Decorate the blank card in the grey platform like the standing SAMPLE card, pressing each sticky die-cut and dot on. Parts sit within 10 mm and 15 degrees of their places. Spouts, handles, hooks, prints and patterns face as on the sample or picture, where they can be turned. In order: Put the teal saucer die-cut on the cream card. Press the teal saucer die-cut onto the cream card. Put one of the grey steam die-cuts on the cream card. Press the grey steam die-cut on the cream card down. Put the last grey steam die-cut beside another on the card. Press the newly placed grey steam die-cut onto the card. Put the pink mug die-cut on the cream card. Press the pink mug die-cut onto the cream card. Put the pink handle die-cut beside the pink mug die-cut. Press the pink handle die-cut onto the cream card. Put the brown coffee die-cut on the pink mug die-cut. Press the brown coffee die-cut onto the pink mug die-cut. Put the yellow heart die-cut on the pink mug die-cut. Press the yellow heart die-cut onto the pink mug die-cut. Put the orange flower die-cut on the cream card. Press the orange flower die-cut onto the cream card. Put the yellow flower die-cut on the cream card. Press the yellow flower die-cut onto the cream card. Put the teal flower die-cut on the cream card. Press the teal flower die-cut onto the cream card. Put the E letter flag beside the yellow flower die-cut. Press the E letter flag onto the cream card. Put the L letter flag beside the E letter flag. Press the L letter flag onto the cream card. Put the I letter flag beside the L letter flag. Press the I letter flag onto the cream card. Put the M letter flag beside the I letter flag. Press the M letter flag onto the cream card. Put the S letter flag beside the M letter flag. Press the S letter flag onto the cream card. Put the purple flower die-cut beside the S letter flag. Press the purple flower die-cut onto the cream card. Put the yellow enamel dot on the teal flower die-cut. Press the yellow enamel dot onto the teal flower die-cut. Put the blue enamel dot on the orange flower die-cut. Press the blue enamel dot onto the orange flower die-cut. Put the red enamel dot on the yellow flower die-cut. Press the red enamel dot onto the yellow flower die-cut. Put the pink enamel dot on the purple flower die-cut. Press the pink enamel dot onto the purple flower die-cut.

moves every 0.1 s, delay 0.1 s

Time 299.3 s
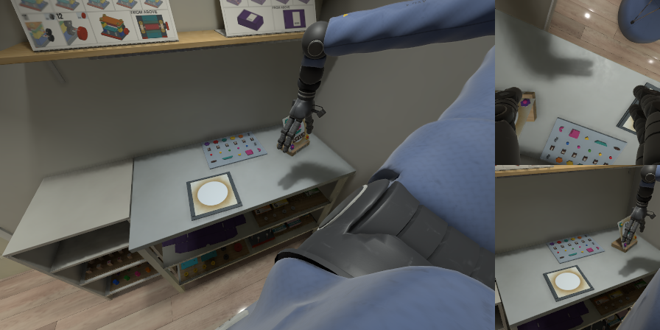C543 R557616414499600501425500434152t500408677i515590678m485590678e644501354

R500498498
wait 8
Rt500501500i500499500m500499500
Rt500509500i500491500m500491500e499498500
Rt500512500i500488500m500488500e497492499
Rt500511499i500489499m500489499
Rt500508499i500490499m500490499
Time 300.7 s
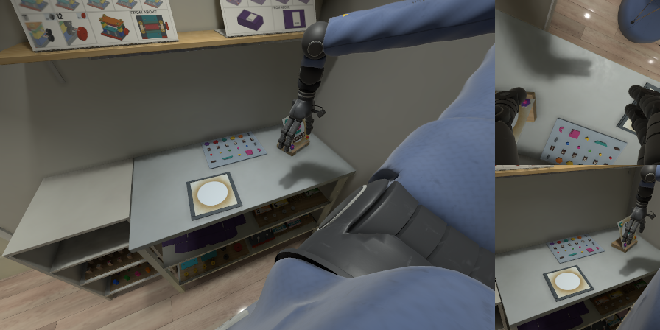C543 R557616414500600500425500434142t500417677i515581679m485581679e643499354

R500498499t500506500i500489500m500489500
Rt500506500i500488500m500488500
Rt500506500i500488500m500488500
Rt500507500i500488500m500488500
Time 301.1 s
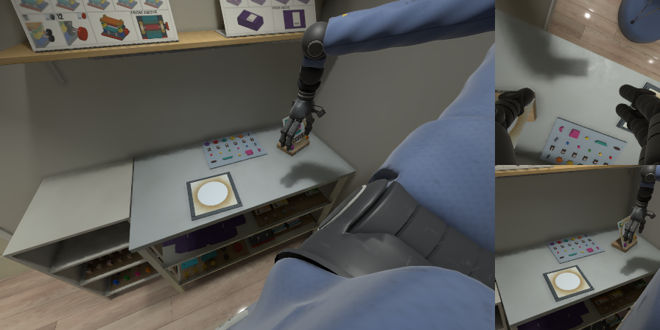C543 R557616415499600501425500434119t500426677i515567678m485567678e643499354

Rt500508500i500488500m500488500
Rt500509500i500488500m500488500
Rt500509500i500488496m500488496
Rt500509500i500488491m500488491
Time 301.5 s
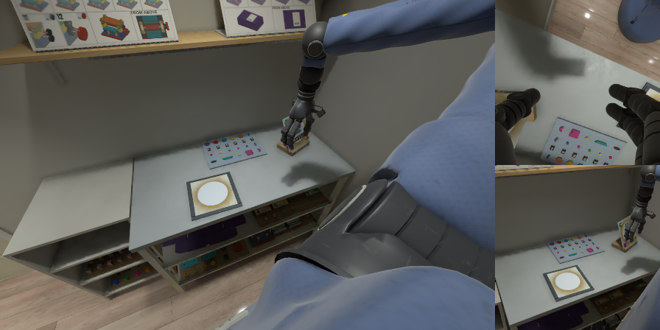C543 R557616415499600501425500434094t500436677i515552678m485552678e643499354

Rt500510500i500487484m500487484
Rt500510500i500488487m500488487
Rt500511494i500489492m500489492
Rt500512488i500490497m500490497
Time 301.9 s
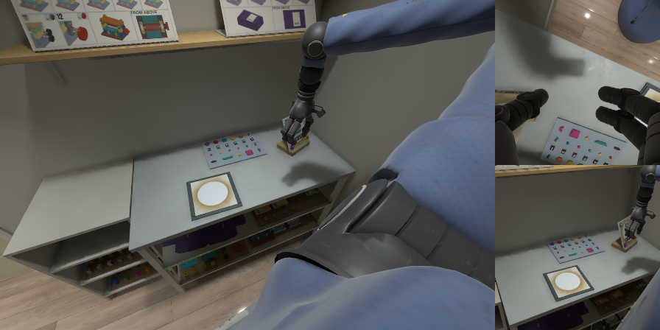C543 R557616415499600501425500434064t500448677i515535663m485535663e643499354

Rt500512484i500489499m500489499
Rt500512488i500494500m500494500
Rt500509494i500495500m500495500
Rt500507498
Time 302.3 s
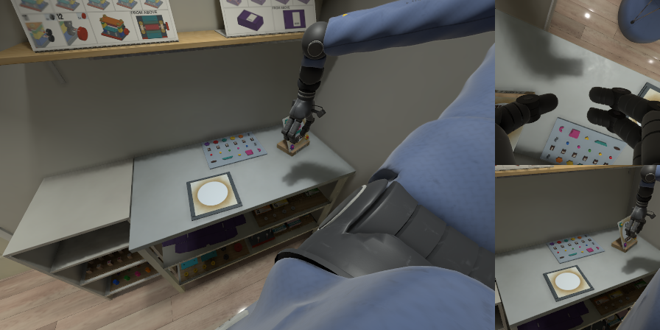C543 R557616415499600501425500434036t500465661i515523660m485523660e643499354

Rt500505500
Rt500505500
Rt500503500
Rt500505499i500497499m500497499
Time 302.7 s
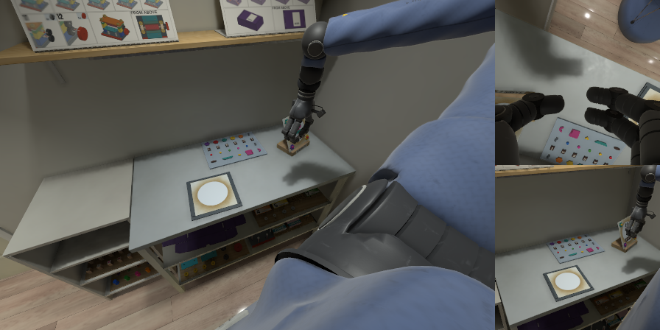C543 R557616415499600501425500434026t500473659i515521660m485521660e643499354

Rt500505500i500499500m500499500
Rt500503499i500498499m500498499
Rt500505497i500496498m500496498
Rt500501500i500501500m500501500
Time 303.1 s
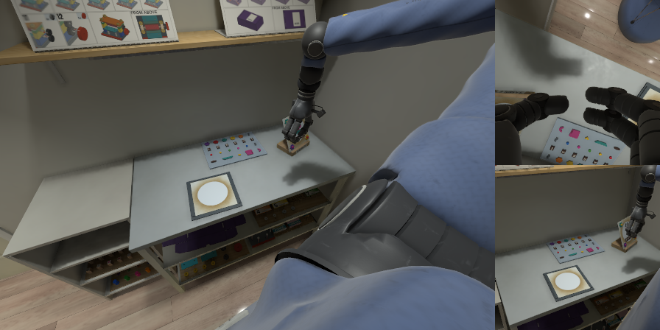C543 R557616415499600501425500434019t500478658i515519660m485519660e643499354

hold
hold
hold
hold
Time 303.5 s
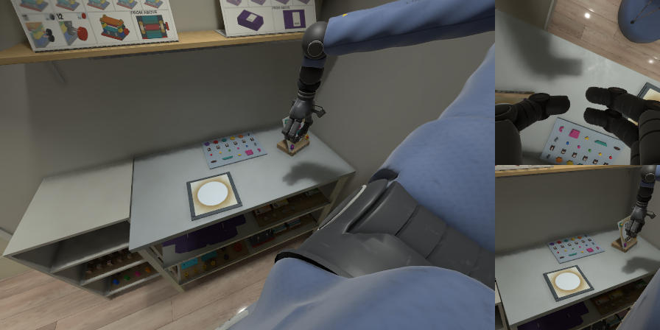C543 R557616415499600501425500434018t500479658i515520660m485520660e643499354

R499497497
hold
R500497498
hold
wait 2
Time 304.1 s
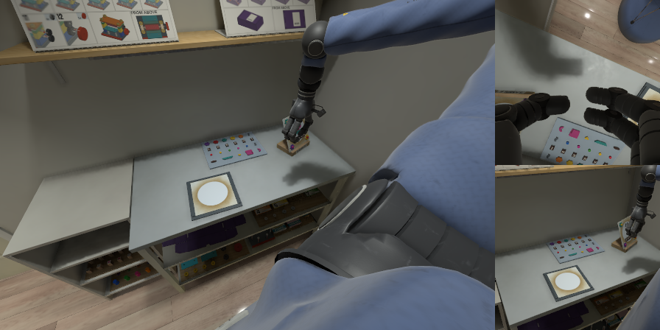C543 R557615414499600501425500434018t500479658i515520660m485520660e643499354

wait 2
R500499498
hold
R500500498500500501500
R501501499
R501501499500500501500
R501501499e504508500
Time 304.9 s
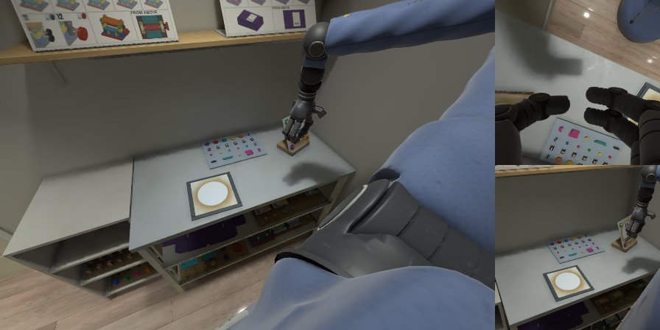C543 R557616414498600500425499434018t500479658i515520660m485520660e644499353

R501501498500499501500e506510499
R501502498e506510499
R501503499500500502500e506510499
R501504499499500502500e506511500
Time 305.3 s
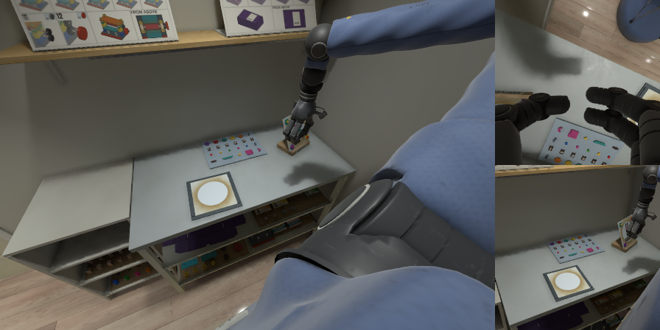C543 R558617414497600500426498433018t500479658i515520660m485520660e646502353

R501504499499499502500e506512500
R501505499e507513500
R500504499500499502500e506514500
R500505498500499502500e506514500
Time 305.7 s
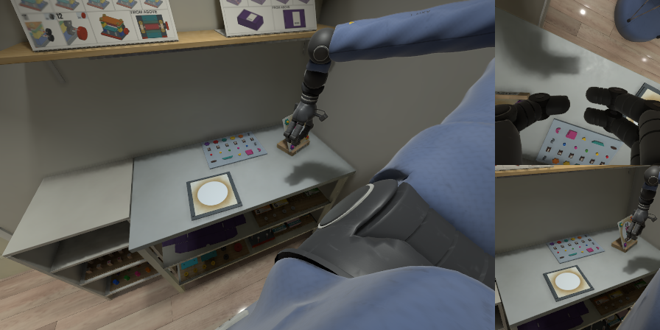C543 R558620414494600499427495432018t500479658i515520660m485520660e648506352

R499506499500499502500e507515500
R499507499499499502500e506515501
R498507499499498503500e506517501
R497507498499498503500e506518501
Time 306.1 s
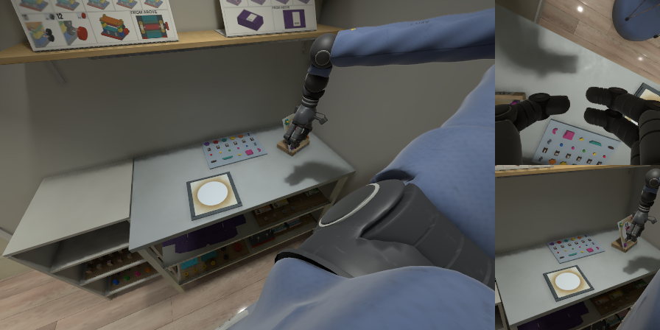C543 R558623415490600498428491431018t500479658i515520660m485520660e651512353

R497507498500498503500e504516501
R496508498500498503500e503517502
R495509499499498503500e504520503
R494509499499497503500e503520504
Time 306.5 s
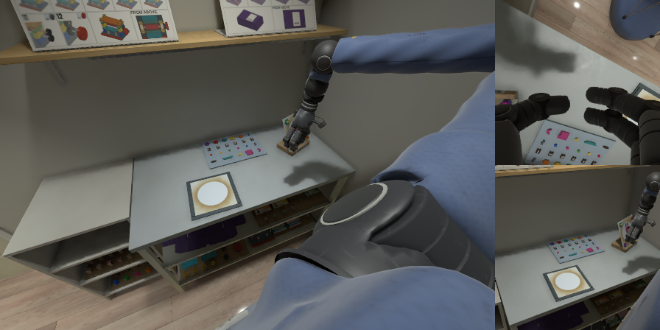C543 R556628414486599496431487429018t500479658i515520660m485520660e653520353

R493509499499497503500e502519504
R492509499500497503500e501518504
R490510498500497503500e500519505
R489509498500497503500e499520506
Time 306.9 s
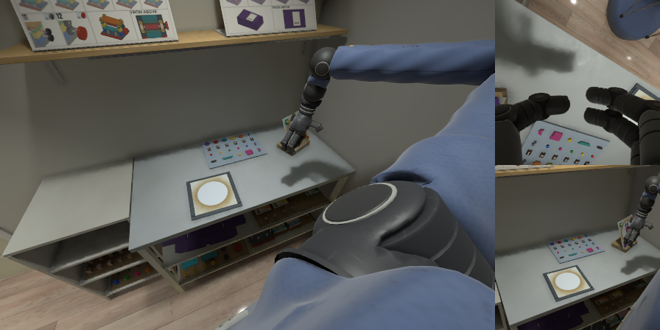C543 R553632415482598494435483426018t500479658i515520660m485520660e654528354

R489509499500496503500e499520506
R487509499499495503500e499519507
R486509499499495503500e497518508
R485509499500496503500e496520508
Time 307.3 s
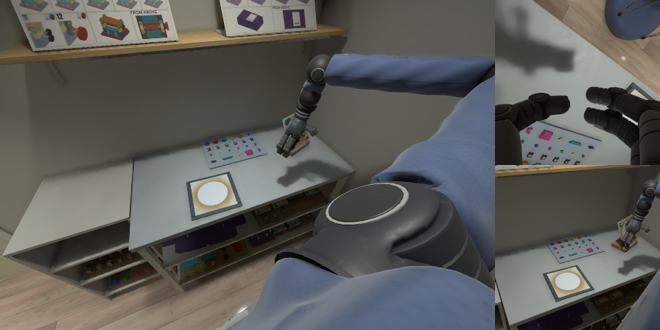C543 R548637415478597492441480422018t500479658i515520660m485520660e654537357

R484508500500495503500e497519508
R483507499500495503500e494516509
R482507499500495502500e493517511
R481506499501494502500e493516511
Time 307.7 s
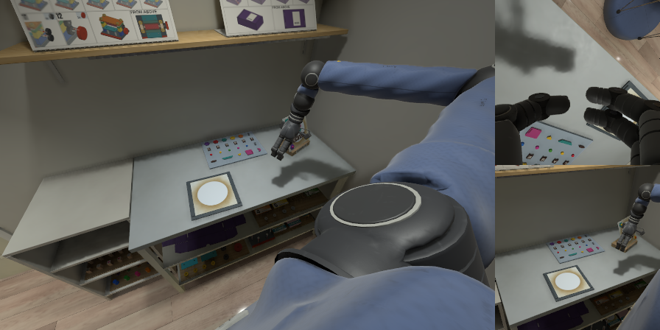C543 R541641415474596490447477418018t500479658i515520660m485520660e651545361

R480506499501494503500e491513510
R480506499500494503500e491512511
R480506499500493502500e489513513
R480505499501493502500
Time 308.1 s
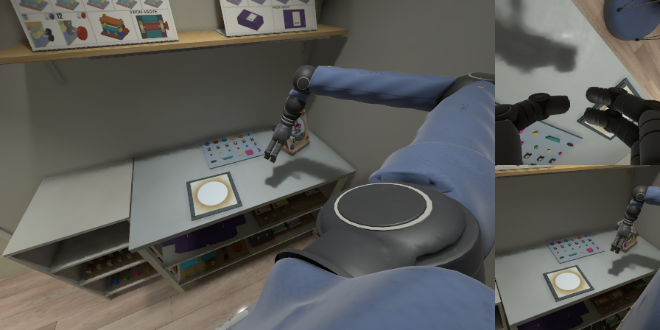C543 R532645415472595487456475414018t500479658i515520660m485520660e647551366

R479505499501493501500
R479504498501493501500
R479504497501492501500
R481504497502492501500
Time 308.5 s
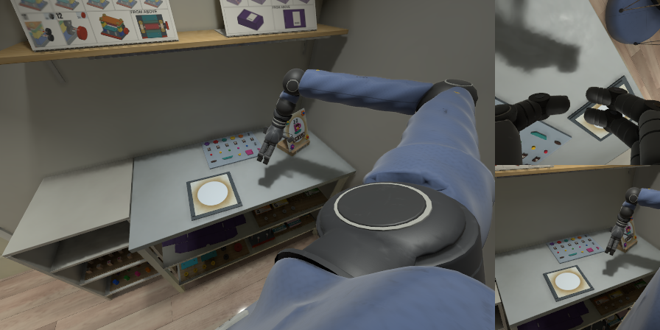C543 R523647415472595485467476409018t500479658i515520660m485520660e641557372

R481504498502492500500e486504514
R480503498501492500500e484497515
R478502498502491500500e481497517
R475503498502489499500e477498519
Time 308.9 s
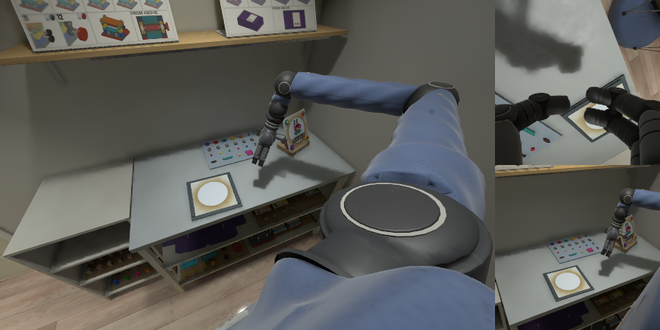C543 R517650414473595484476477406018t500479658i515520660m485520660e636560377

R474502499503488499500e475499520
R476500499503488499500e476498519
R481499499503490499500e480497516
R485498499503492499500e484495512
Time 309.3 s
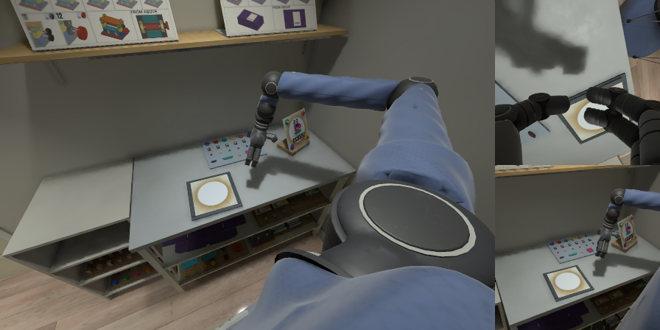C543 R507650414476596483491481402019t500479658i515520660m485520660e627559384

R487497499503492498500e483493512
R487497500502493498500e482494512
R487497501502493498500e483494510
R488496501503493498500e484492509
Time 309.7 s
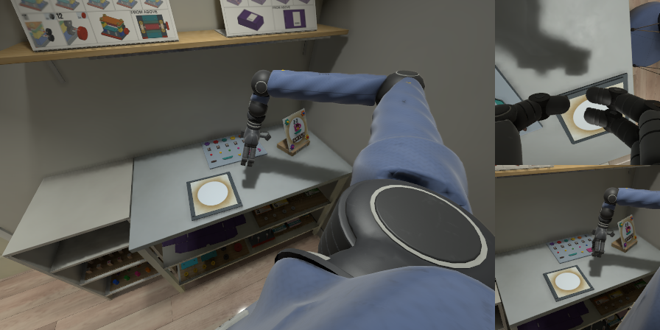C543 R501650415481597484502484401019t500479658i515520660m485520660e619557389

R489495502503493498500e485494510
R490494502503493498500e486491509
R491495502503493498500e486491508
R492493502503493498500e487490507
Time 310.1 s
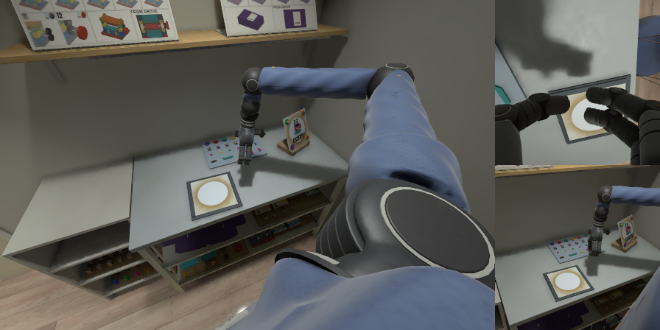C543 R497649416485598486512488401019t500479658i515520660m485520660e612553393

R493493503503494498500e488489506
R494493503503494498500e489490505
R494493503503495497500e489489506
R495492503503495497500e487490506
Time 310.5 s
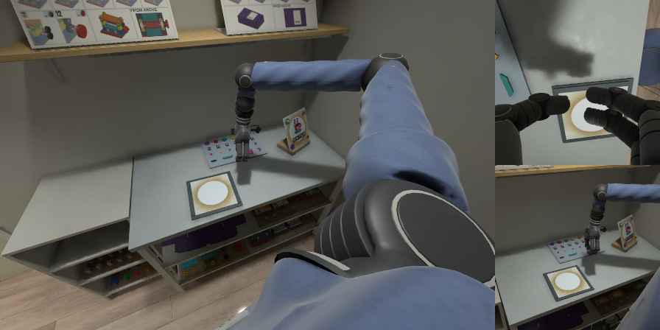C543 R494645418489599489521492403019t500479658i515520660m485520660e607547396

R496493503503495497500e489489505
R497494503503496498500e491491503
R497492504503496498500e491492503
R497492504503496498500e491491503
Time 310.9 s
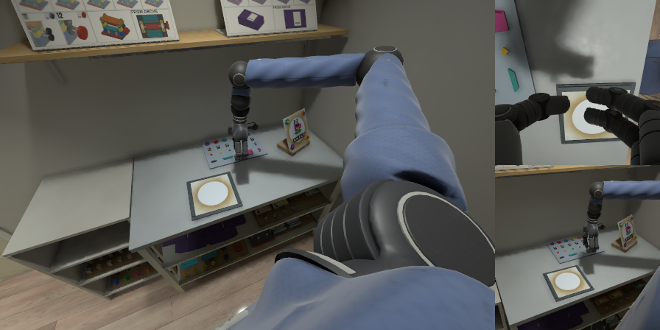C543 R493644420493600493527495404019t500479658i515520660m485520660e602543398

R497493503503496498500e493490502
R498493503502497498500e493491502
R499493502502497498500e493493502
R499494502502497498500e493493502
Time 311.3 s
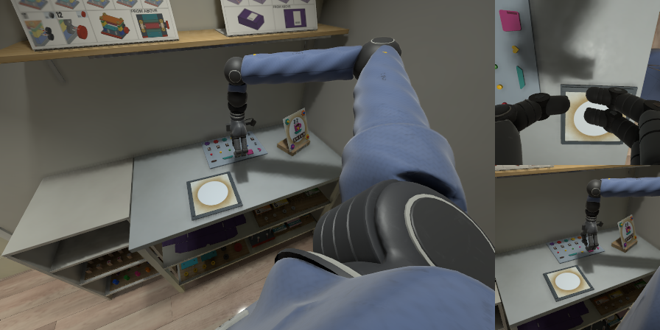C543 R492641422496600496532497405019t500479658i515520660m485520660e598539399

R499495502502498498500e496493501
R499494502502498499500
R500495501501498499500
R500495501501499499500
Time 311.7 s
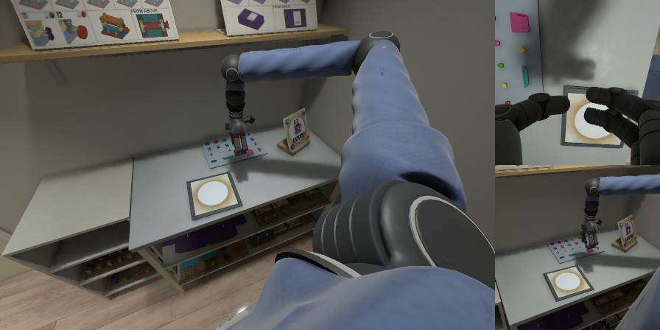C543 R492640424499600499536499407019t500479658i515520660m485520660e596535399

R499496501501499499500
R499496500501499499500e496496501
Re499495500
hold
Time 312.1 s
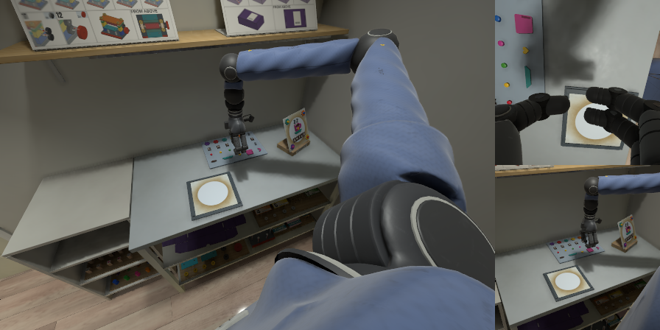C543 R491639425500600500537500407019t500479658i515520660m485520660e595534400

hold
R500498499
hold
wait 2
R500503498e501508500
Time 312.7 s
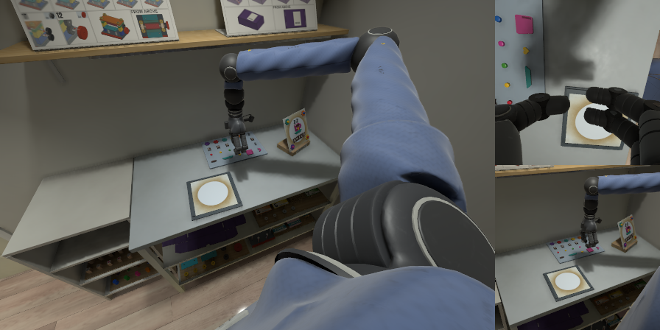C543 R492639425500600500537500407019t500479658i515520660m485520660e594533400

R500512498e501516500
R500519499e500523500
R500519499e500523500
R500515499e501519500
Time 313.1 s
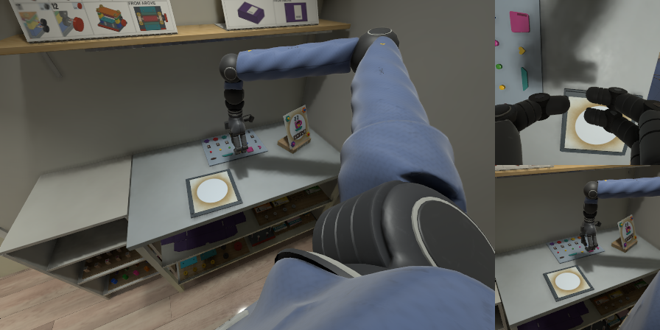C543 R492639425500600500537500407019t500479658i515520660m485520660e594532400

R500507498e501511500
hold
hold
hold
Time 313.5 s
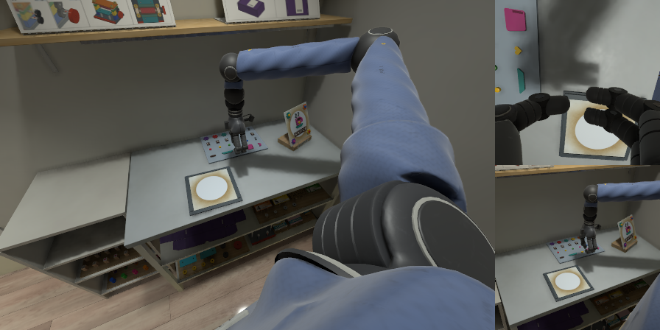C543 R492638425500600500537500407019t500479658i515520660m485520660e595533400

hold
R497500508e495494501
R494500519e487490503
R491500529e482492505
R490501536e480496506
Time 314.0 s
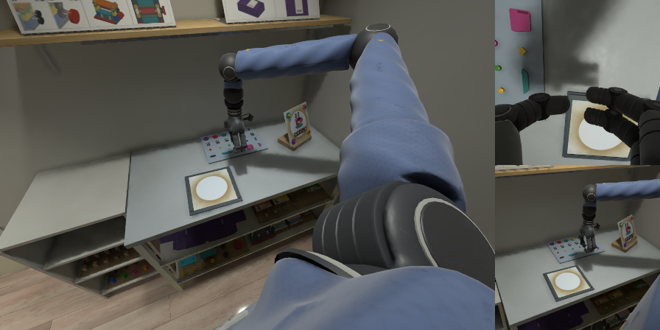C543 R490639429500600499537500407019t500479658i515520660m485520660e592530400

R489501544e477499507
R488502548e472499508
R488502546
R488500541502499500500
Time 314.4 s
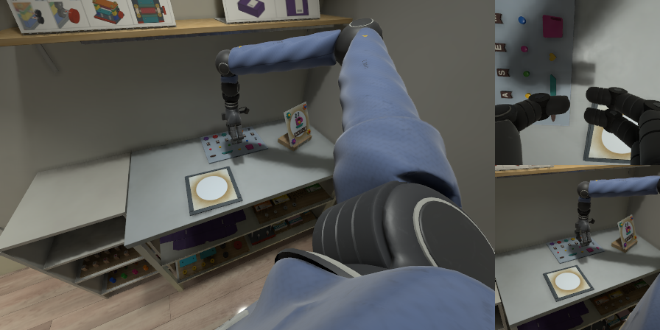C543 R486640447500600499537499407019t500479658i515520660m485520660e581528403

R490500532
R493499523
R497498512
hold
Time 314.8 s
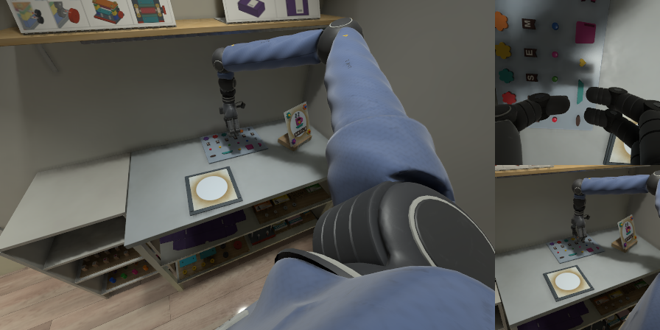C543 R482641462500600499538499408019t500479658i515520660m485520660e571529405

hold
hold
R497507496
R495516493
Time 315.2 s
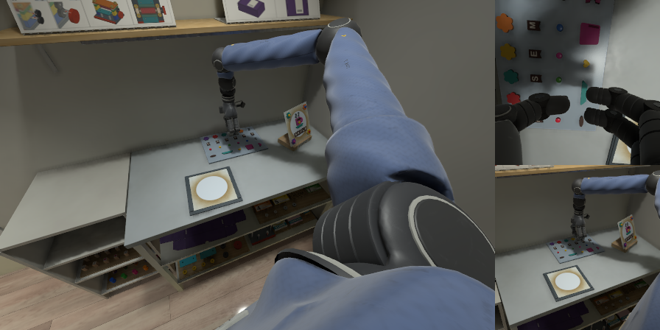C543 R481641464500600500538500408019t500479658i515520660m485520660e570529405

R493525490
R491530489e491514504
R491533488e490515504
R490531488e489516504
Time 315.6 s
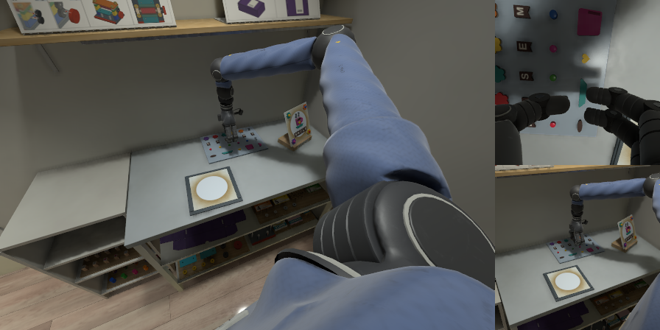C543 R478652460501600500538500408019t500479658i515520660m485520660e568533407

R492527489
R494520492
R497510495
R499502497
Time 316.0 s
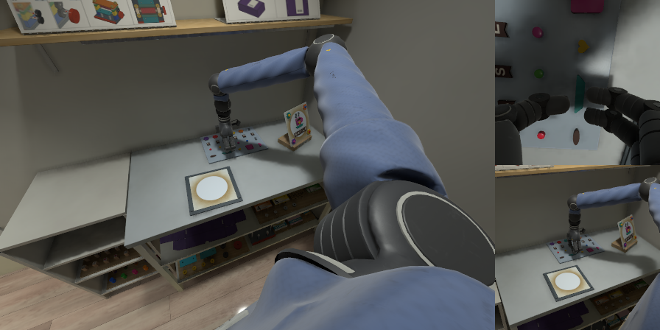C543 R475665456500600500538500408019t500479658i515520660m485520660e564539408

R500498498
hold
hold
hold
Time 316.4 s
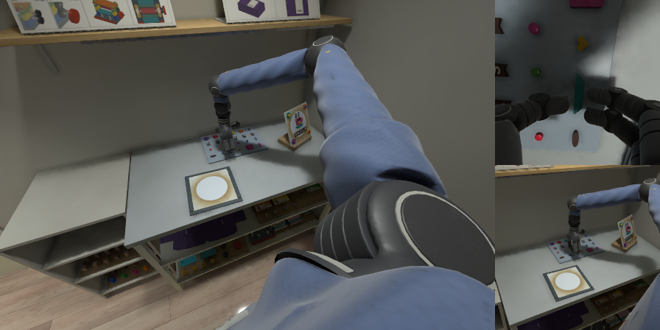C543 R475665456500600500538500408019t500479658i515520660m485520660e564539408

R501500497
R502502496
R502503497
R500502498
R500501499
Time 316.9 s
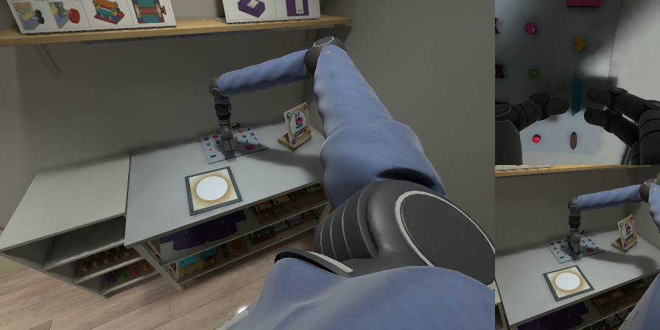C543 R475667455500600500538500408019t500479658i515520660m485520660e565540408

R500500499
hold
hold
hold
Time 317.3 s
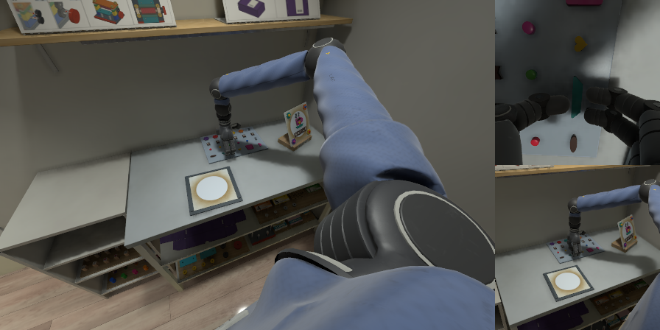C543 R475668455500600500538500408019t500479658i515520660m485520660e565540408

R499499499
R499500499
R500501498
R500501498
R500501499
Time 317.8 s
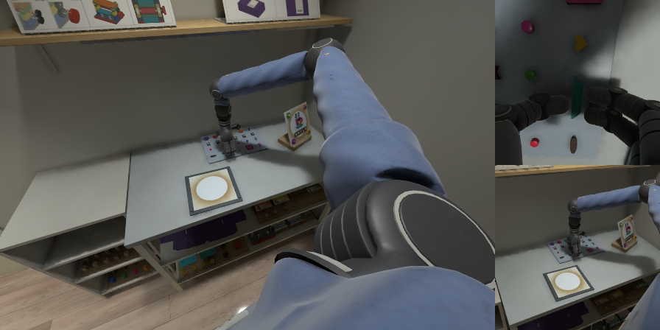C543 R475669455500600500538500408019t500479658i515520660m485520660e565540408

R500500499
R500501499
R500501498
R500501498
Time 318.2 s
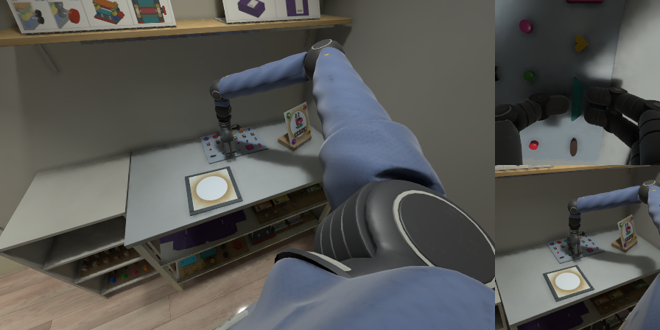C543 R475670456500600500538500408019t500479658i515520660m485520660e565541408

R500501499
R500501499
R500501498
R500501498
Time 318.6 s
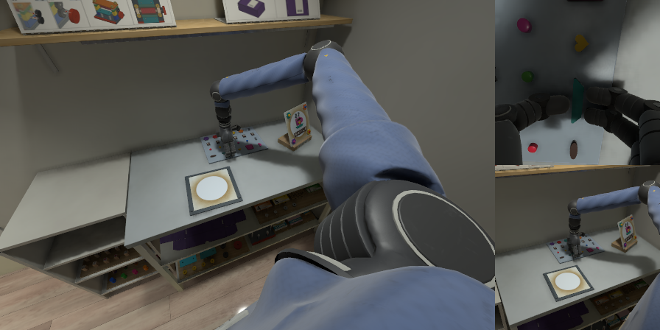C543 R475671456500600500538500408019t500479658i515520660m485520660e564542408

R500501499
R500501499
R500498498
Rt500499501
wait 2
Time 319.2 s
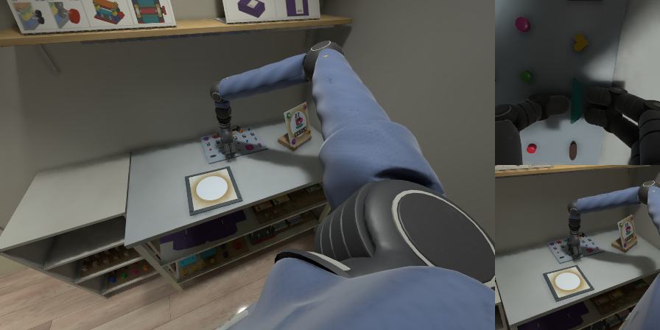C543 R475671455500600500538500408019t500479658i515520660m485520660e564542408

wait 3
Rt500504500i500496500m500496500
Rt500505500
Ri500495500m500495500
Rt500503500i500495500m500495500
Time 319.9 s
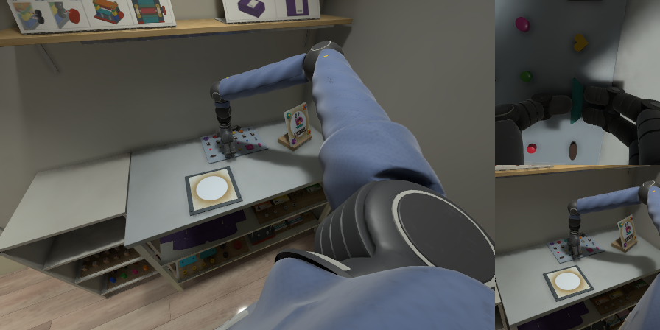C543 R475671455500600500538500408012t500482658i515517660m485517660e564542408

Rt500498500i500495500m500495500
Rt500499500i500500499m500501500
R499499499t500502499i500499499m500499499
Rt500503498
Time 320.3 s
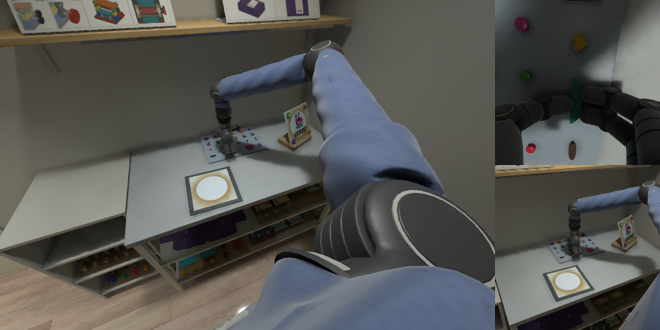C543 R475671455500600500538500407010t500482658i515514660m485514660e564542408

Rt500503499i500498500m500498499
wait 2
Ri500498499m500498499
R500499499500499500500t500503499
R500498499500497500500
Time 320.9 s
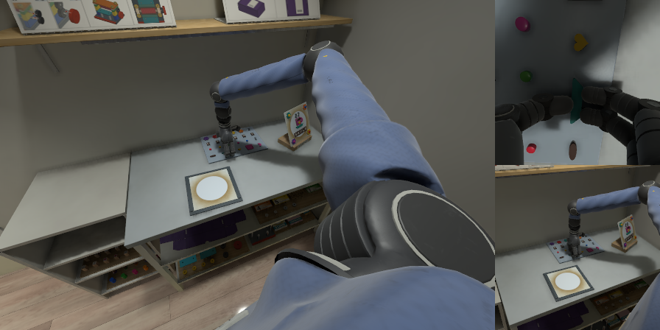C543 R475671456500600500538500408009t500483658i515514660m485514660e564542408

R500498498500494500500
R500497498500491500500
R500497498500490500500
R500497499500490500500i500496499m500498500
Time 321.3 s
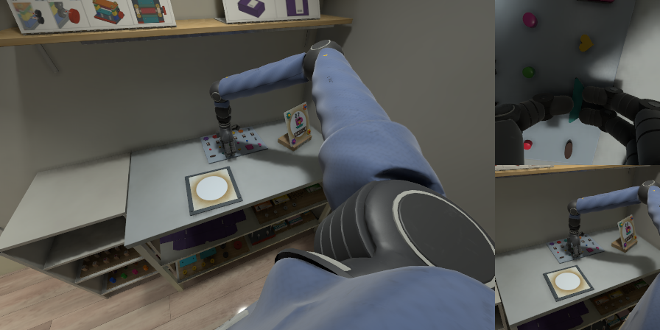C543 R475671455500600500547500412009t500483659i515515660m485513659e564542408

R500497499500492500500t500504498i500494498
R500496499500495500500
R500496499
R500495499t500507497i500491496m500497499
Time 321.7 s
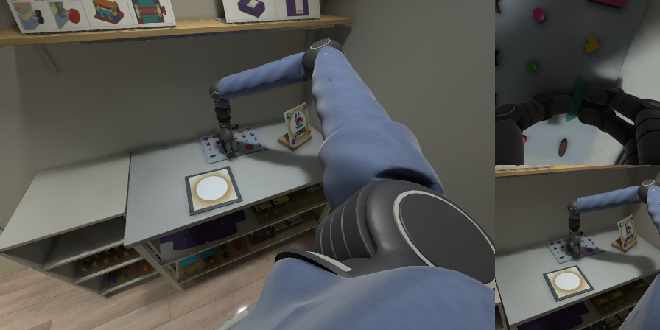C543 R475671455500600500555500417009t500482659i515517662m485512659e564541408

hold
R500495498t500508495i500491495m500496498
R500497498t500508495i500494497m500493496
hold
